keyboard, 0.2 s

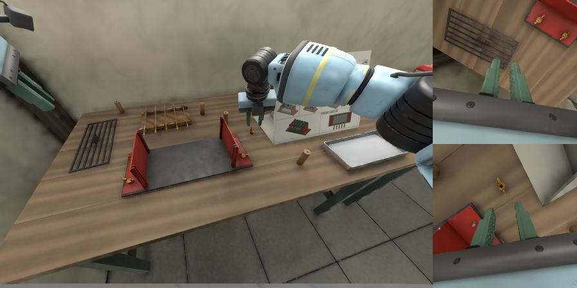R 141 337 432, 15 98 16, 99 -14 -7, 30. L -390 173 297, -1 97 25, 50 22 -84, 16. Base. Head 0 47. Camera 422, 0 73 69, 100 0 0

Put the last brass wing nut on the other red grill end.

R> d2 f12 w13 q11
